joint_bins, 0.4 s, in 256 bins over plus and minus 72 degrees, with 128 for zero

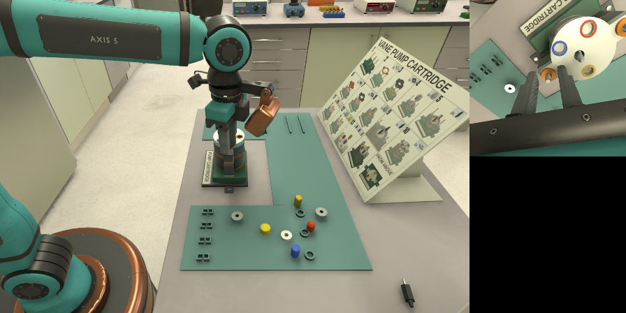R joints -12 -6 105 0 81 34, 587 111 117, 0 0 -100, 38 93 0, 27. Camera 609 -406 496, -1 78 -63, 100 0 -1

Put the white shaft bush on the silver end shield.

132 129 121 128 134 125 80
